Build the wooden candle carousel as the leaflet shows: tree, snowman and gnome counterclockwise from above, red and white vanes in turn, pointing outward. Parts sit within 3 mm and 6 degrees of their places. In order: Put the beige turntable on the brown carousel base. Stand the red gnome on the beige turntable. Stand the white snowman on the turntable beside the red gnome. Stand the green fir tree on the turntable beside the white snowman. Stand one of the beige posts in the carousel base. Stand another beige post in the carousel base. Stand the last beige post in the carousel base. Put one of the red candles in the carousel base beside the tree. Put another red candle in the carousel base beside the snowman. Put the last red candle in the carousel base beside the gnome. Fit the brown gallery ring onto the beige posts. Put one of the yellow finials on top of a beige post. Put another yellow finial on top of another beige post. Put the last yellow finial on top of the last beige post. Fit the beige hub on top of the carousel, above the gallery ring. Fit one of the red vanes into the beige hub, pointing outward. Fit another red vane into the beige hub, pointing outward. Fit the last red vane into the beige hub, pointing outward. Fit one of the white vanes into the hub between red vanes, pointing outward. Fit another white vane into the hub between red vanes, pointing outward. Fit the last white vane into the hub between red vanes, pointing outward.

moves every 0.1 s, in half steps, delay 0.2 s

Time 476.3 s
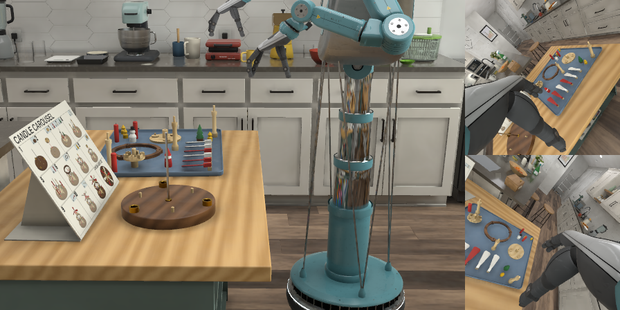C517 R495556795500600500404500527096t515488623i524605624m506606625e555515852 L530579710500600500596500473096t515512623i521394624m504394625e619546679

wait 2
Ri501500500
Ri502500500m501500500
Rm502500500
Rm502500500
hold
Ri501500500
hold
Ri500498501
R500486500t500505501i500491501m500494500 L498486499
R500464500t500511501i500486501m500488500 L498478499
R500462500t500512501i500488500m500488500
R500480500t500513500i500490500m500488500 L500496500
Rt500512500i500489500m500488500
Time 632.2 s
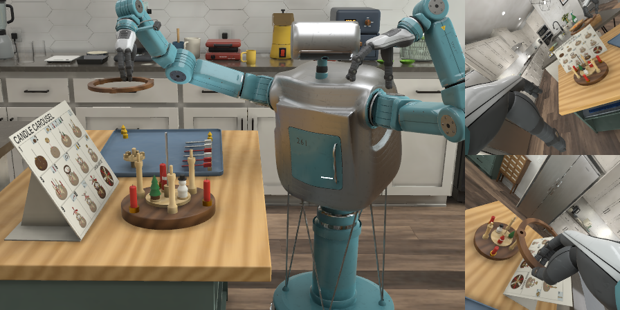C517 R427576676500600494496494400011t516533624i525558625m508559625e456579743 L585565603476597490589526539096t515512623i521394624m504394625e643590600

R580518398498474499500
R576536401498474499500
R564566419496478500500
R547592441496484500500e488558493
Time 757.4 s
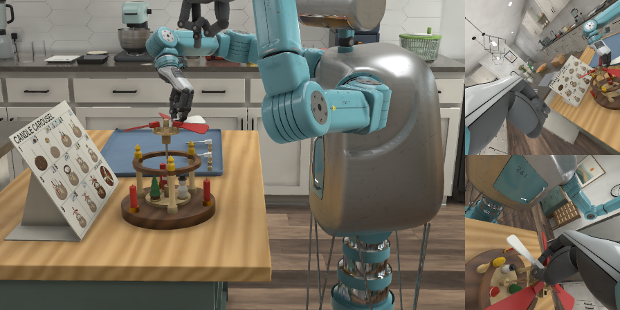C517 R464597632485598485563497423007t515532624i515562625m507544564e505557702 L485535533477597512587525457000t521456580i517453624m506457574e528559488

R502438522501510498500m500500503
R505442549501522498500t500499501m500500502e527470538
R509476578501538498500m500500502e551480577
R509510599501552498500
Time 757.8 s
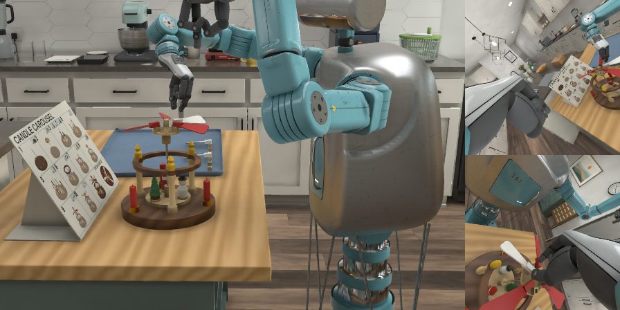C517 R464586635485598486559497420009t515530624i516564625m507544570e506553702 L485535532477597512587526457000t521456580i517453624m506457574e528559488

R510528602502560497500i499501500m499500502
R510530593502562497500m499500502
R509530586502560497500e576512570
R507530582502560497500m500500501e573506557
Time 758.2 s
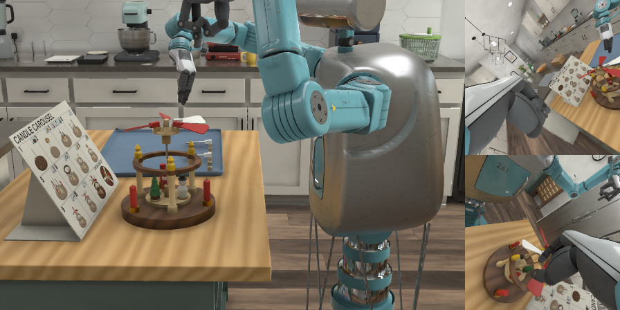C517 R466589658483598494519498402010t515529625i515564625m506543573e523553725 L485535533477597512587526457000t521456580i517453624m506457574e528559488

R507530577500560496500
R506530575500560496500
R506528575499560497500
R507526573499560497500
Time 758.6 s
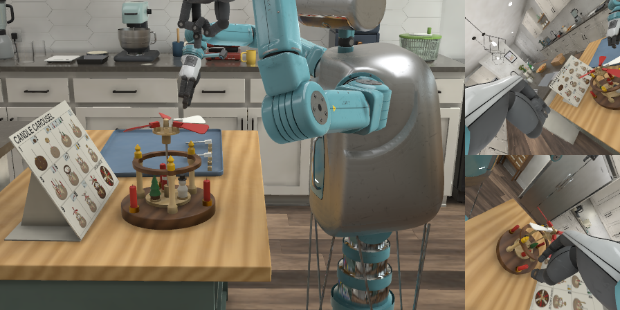C517 R467595673484599502480498402010t515529625i515565625m506543574e534555734 L485535533477597512587526457000t521456580i517453624m506457574e528559488

R507526570499562497500
R505526569499562497500
R506526567499560497500
R506526567497560496500
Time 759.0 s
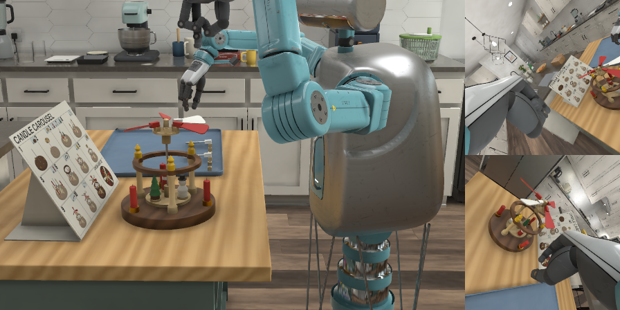C517 R469601690489599508434498425010t515529625i515565625m506543574e550560742 L485535533477597512587526457000t521456580i517453624m506457574e528559488

R505526569497560498500
R505526569498562499500
R506526567499562497500
R506526567498560499500
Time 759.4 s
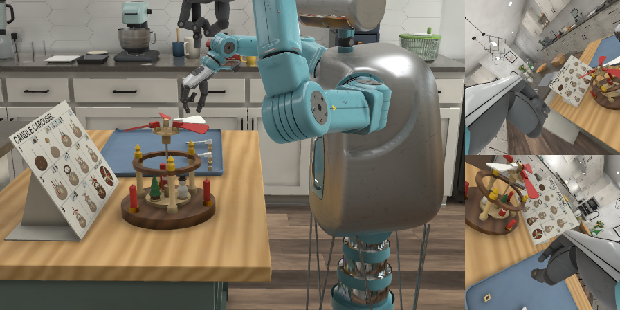C517 R470607705495599509408499461010t515529625i515565625m506543574e558565744 L485535533477597512587526457000t521456580i517453624m506457574e528559488

R506526567498560499500
R505526569496562500500
R505526569497562501500
R507526570497560501500
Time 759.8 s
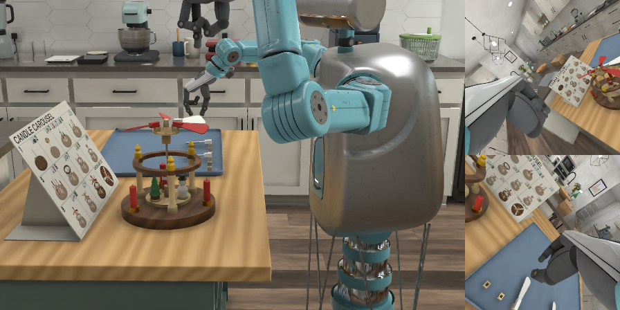C517 R471613720500600508400499505010t515529625i515565625m506543574e562567745 L485535533477597512587526457000t521456580i517453624m506457574e528559488

R506526572497560501500
R506528575497562501500
R506528575499562502500e488496500
R505528576499560502500e484494500
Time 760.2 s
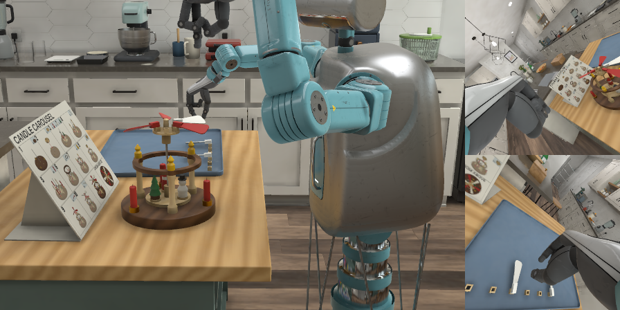C517 R472618733502600505410500543010t515529625i515565625m506543574e563568745 L485535533477597512587526457000t521456580i517453624m506457574e528559488

R506528579499560502500e481496496
R509532583499560502500e479496497
R509534586498560503500
R509534590500560504500
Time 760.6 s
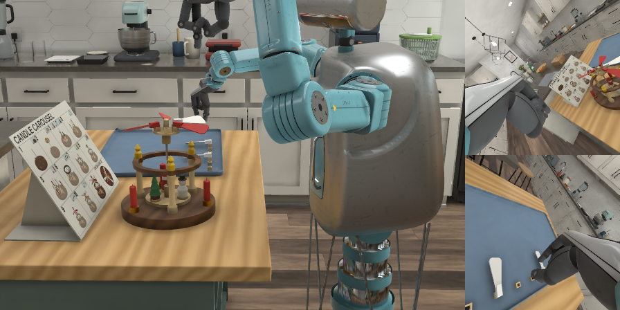C517 R473624750503600503438500578010t515529625i515565625m506543574e560568745 L485535533477597512587526457000t521456580i517453624m506457574e528559488

R509538590501558503500
R507538589501554503500
R506538575501542503500
R505538556501528503500
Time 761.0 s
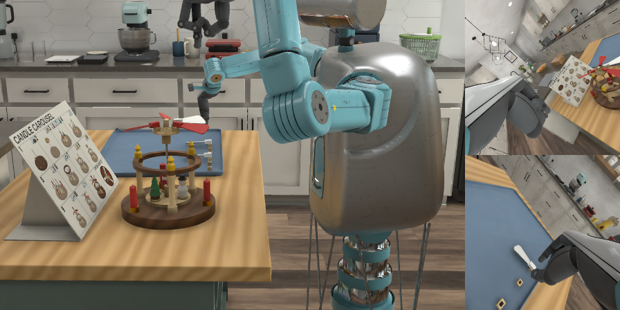C517 R475632769501600500477500597010t515529625i515565625m506543574e553567743 L485535533477597512587526457000t521456580i517453624m506457574e528559488

R504536530500514500500e473502492
R501532510500506500500
R499518502
R500508500
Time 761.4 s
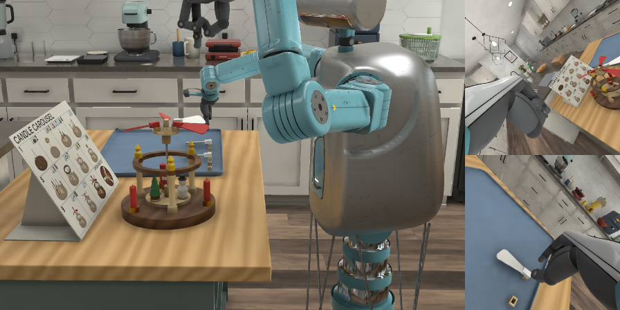C517 R476640779501600500496500600010t515529625i515565625m506543574e545569741 L485535533477597512587526457000t521456580i517453624m506457574e528559488

hold
hold
R502516497t500497499i500502500
R506534497
R504544497t500498500
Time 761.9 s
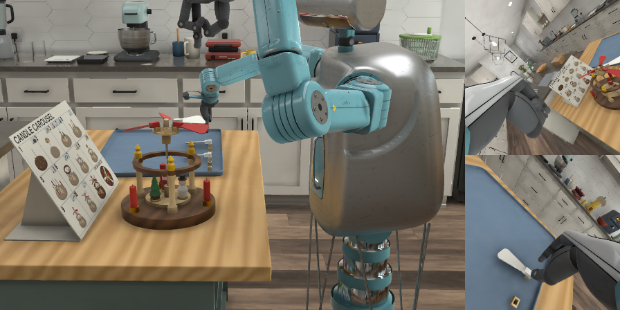C517 R476642779500600500496500600010t515529625i515565625m506543574e545569741 L485535533477597512587526457000t521456580i517453624m506457574e528559488

R503544499
R500536500
R500524500
R500512500
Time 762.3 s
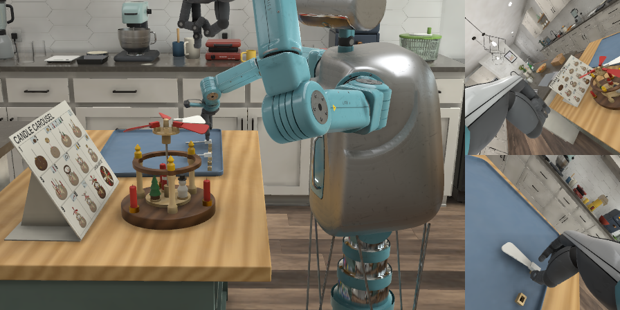C517 R477651779501600500496500600013t515527624i515566625m506543574e543572740 L485535533477597512587525457000t521456580i517453624m506457574e528559488

hold
hold
hold
Rt500506500i500496500
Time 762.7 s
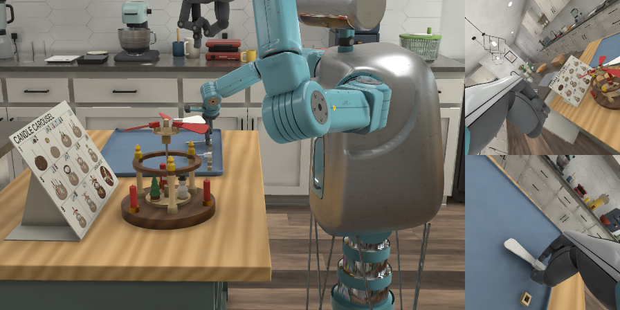C517 R476653779500600500496500600013t515527624i515566625m506543574e542573739 L485535533477597512587526457000t521456580i517453624m506457574e528559488

hold
Rt500505500i500496500
Rt500505500i500496500
Rt500504500i500496500
Rt500505500i501496500
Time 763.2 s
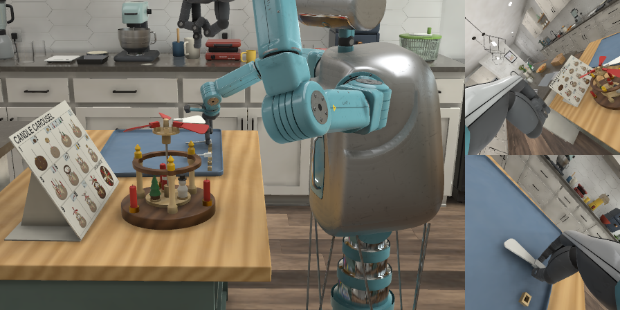C517 R476653779500600500496500600005t515533624i515563625m506543574e542573739 L485535533477597512587526457000t521456580i517453624m506457574e528559488

Rt500505500i501495500
Rt500503499i500497499
Rt501506497i501494497m500500498
Rt501510496i502490496m500500497
R500488500m500500497
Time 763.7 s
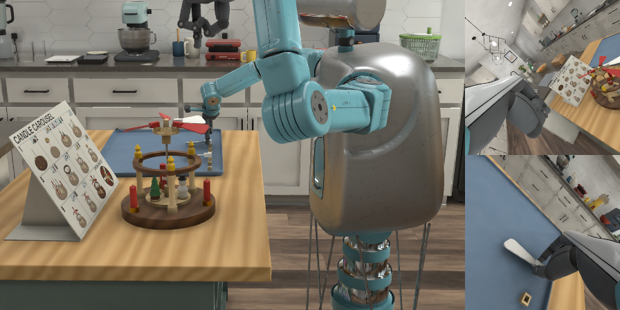C517 R476653779500600500496500600001t515536625i516560626m506543574e542573739 L485535533477597512587526457000t521456580i517453624m506457574e528559488

R500464500i501491497m500500497
R498436499m500500497
R500414500m500500497
R500396496
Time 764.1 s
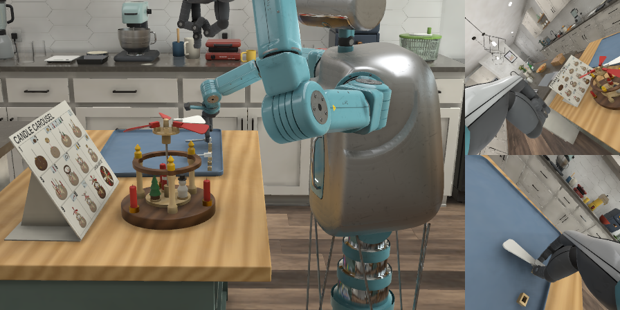C517 R476649779500600500496500600000t515537624i516559625m506544571e543572740 L485535533477597512587525457000t521456580i517453624m506457574e528559488

R500382491500498500500m500500497e525470509
R497382473500490500500e526472507
R494392446500482500500e527478508
R490410419500476500500m500500497
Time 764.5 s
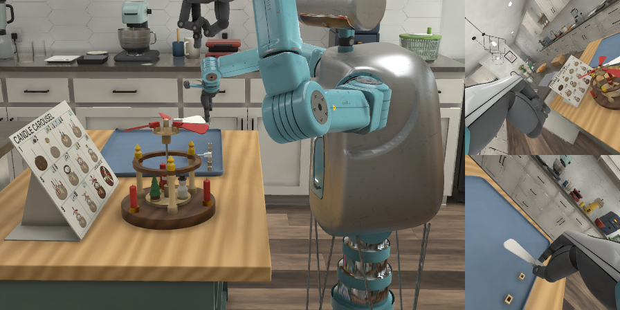C517 R476625777500600500494500600000t515536624i516559625m506544567e551565743 L485535533477597512587525457000t521456580i517453624m506457574e528559488

R486428398500470500500
R486444387500468500500
R485456379500466500500m500501499
R484466374498464499500
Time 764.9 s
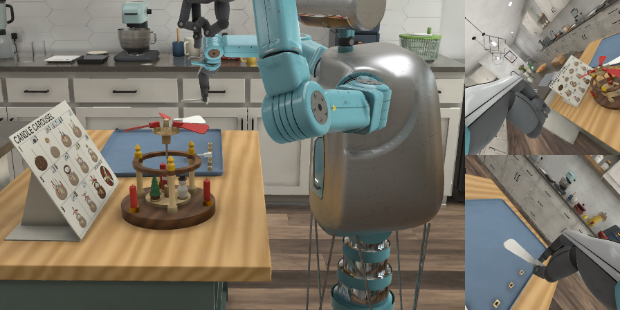C517 R475608762499600501478499598000t515536624i516559625m506544564e554563743 L485535533477597512587525457000t521456580i517453624m506457574e528559488

R483470371497462501500e478478490
R483472371497460501500e475470488
R482470373497458501500
R482472373498458499500
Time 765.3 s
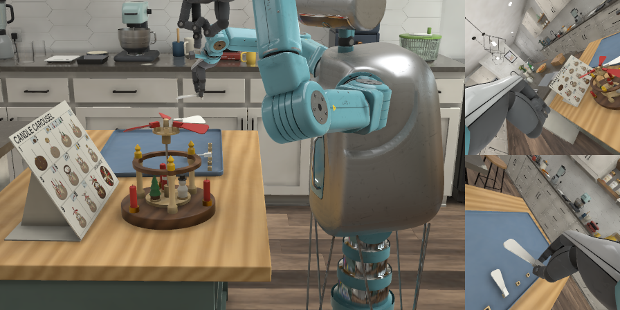C517 R471598733497600501451498587000t515536624i516559625m506545563e551558742 L485535533477597512587525457000t521456580i517453624m506457574e528559488

R484472374497458501500
R484472374497458501500
R484470374497456501500e455464470
R484470374497456501500e452462464
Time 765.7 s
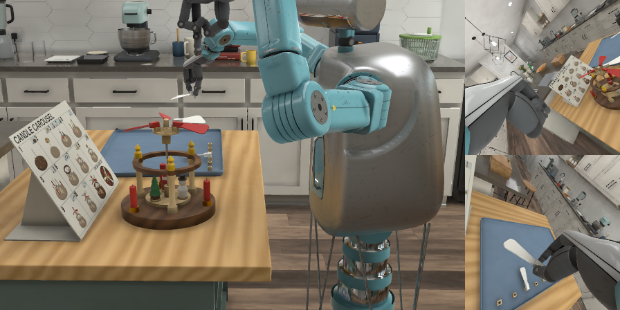C517 R468592706497600499427498568000t515536624i516559625m506545563e542552737 L485535533477597512587525457000t521456580i517453624m506457574e528559488

R485470375497458501500e452462459
R485472375497460501500e447466452
R483470376497460501500e447468447
R483470376497460501500e449470444
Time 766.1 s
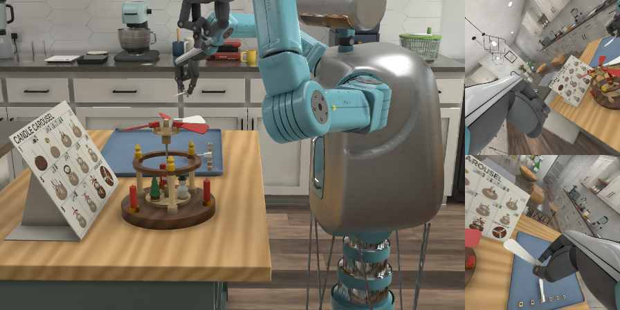C517 R465586679497600498409498542000t515536624i516559625m506545563e531544728 L485535533477597512587525457000t521456580i517453624m506457574e528559488

R484470377497462501500e450472438
R484470377497464501500e450476433
R483472376497466501500e451478427
R484478374497468501500e455482424
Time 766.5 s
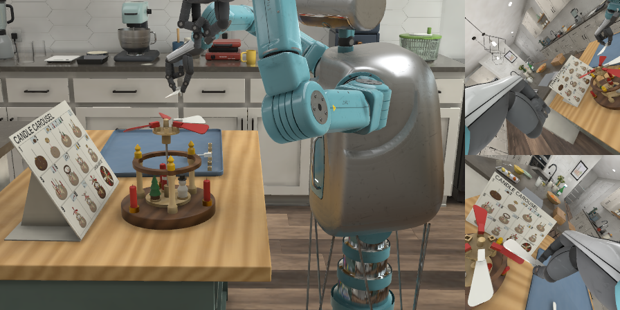C517 R463580656498600496402498518000t515536624i516559625m506545563e523539718 L485535533477597512587525457000t521456580i517453624m506457574e528559488

R484488377497472501500e456488416
R486510394497476501500e462500428
R489536421499484502500
R494554453499490502500
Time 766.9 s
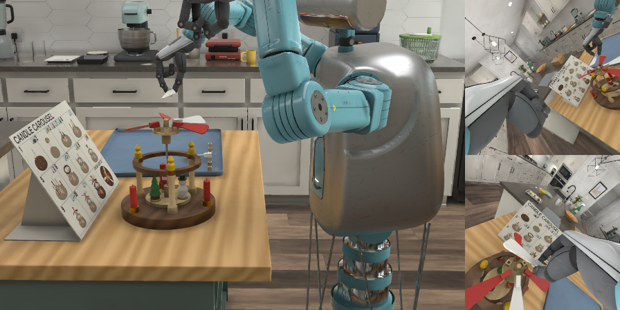C517 R459576626499600495400499492000t515536624i516559625m506545563e511535697 L485535533477597512587525457000t521456580i517453624m506457574e528559488

R497562480
R499558497
R499544502
R501526503
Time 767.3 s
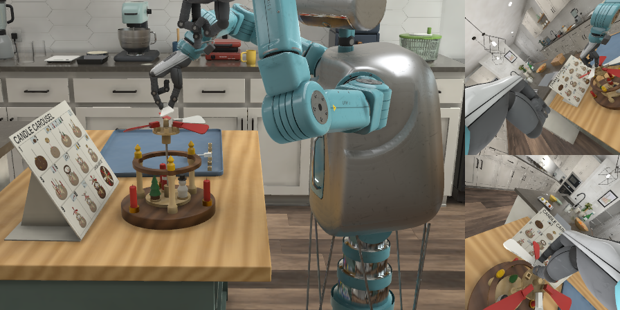C517 R458585617499600494401498485000t515536624i516559625m506545563e507539693 L485535533477597512587525457000t521456580i517453624m506457574e528559488

R499512502
hold
R500500500
hold
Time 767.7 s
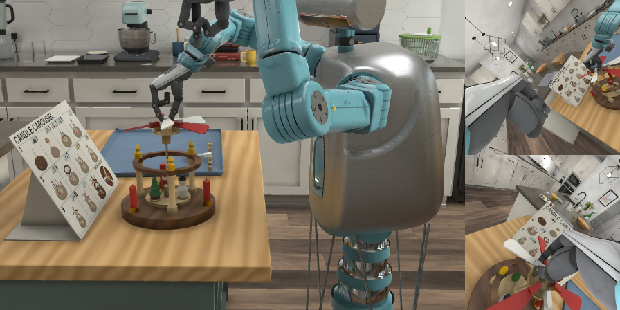C517 R458592617499600494401498486000t515536624i516559625m506545563e506542694 L485535533477597512587526457000t521456580i517453624m506457574e528559488

hold
R501502503497502501500
R501504503
R500508500
R500510500
